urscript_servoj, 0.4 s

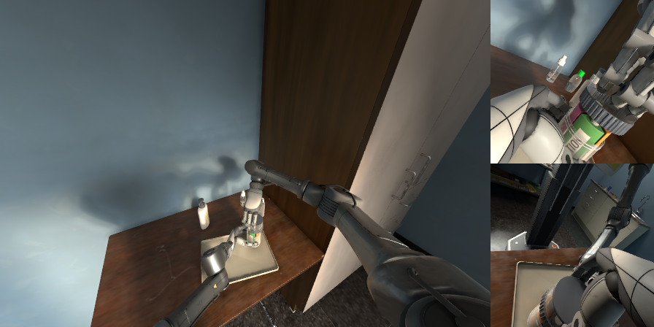R joints 56 43 -47 73 102 -103 -99, 629 -263 147, -1 -3 -100, -74 67 -1, 67, tips 12 10 134, 25 92 136, 7 93 135, -11 86 131. L joints 35 -4 -56 46 -19 7 124, 631 -256 45, -10 -93 -34, -99 11 0, 61, tips 12 -12 134, 25 -88 136, 7 -90 135, -11 -89 131. Torso joints 786. Base. Camera 143 -34 742, 82 -30 -49, -35 -94 0
servoj([0.9721, 0.7517, -0.8126, 1.2786, 1.7878, -1.7948, -1.7239]) # right
rq_move(91) # right
set_thumb([0.012, 0.010, 0.134]) # right
set_index([0.025, 0.092, 0.136]) # right
set_middle([0.007, 0.093, 0.135]) # right
set_ring([-0.011, 0.086, 0.131]) # right
servoj([0.6195, -0.0628, -0.9840, 0.8070, -0.3312, 0.1265, 2.1706]) # left
rq_move(105) # left
set_thumb([0.012, -0.012, 0.134]) # left
set_index([0.025, -0.088, 0.136]) # left
set_middle([0.007, -0.090, 0.135]) # left
set_ring([-0.011, -0.089, 0.131]) # left
set_torso([0.786])
set_base([0.000, 0.000, 0.0000])

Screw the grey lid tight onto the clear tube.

servoj([0.9556, 0.7328, -0.8374, 1.2429, 1.7670, -1.7625, -1.7649]) # right
rq_move(129) # right
set_thumb([0.012, 0.038, 0.130]) # right
set_index([0.024, 0.078, 0.135]) # right
set_middle([0.007, 0.081, 0.133]) # right
set_ring([-0.011, 0.084, 0.131]) # right
servoj([0.6201, -0.0603, -0.9864, 0.8117, -0.3314, 0.1239, 2.1742]) # left
rq_move(142) # left
set_thumb([0.015, -0.052, 0.124]) # left
set_index([0.023, -0.068, 0.133]) # left
set_middle([0.006, -0.075, 0.132]) # left
set_ring([-0.011, -0.082, 0.130]) # left
set_base([0.000, 0.000, -0.0002])
